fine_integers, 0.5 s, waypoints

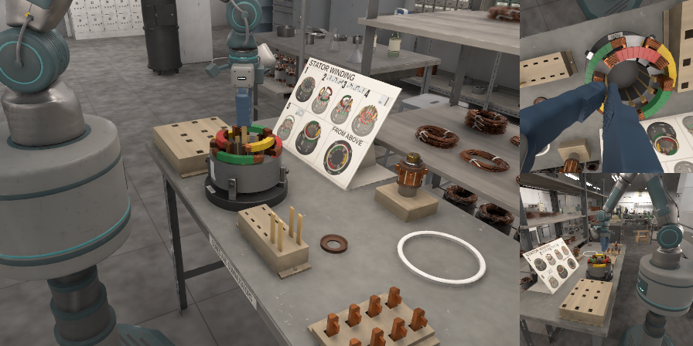R 370 -282 214, 1 2 -100, 76 66 2, 3. Base. Camera -292 -941 567, 65 60 -46, 68 -74 0
36979,-28157,21399,-13033,-28566,-277,283,0,0,0

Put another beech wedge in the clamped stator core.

36936,-28199,16871,-13036,-28576,-263,0,5,25,1
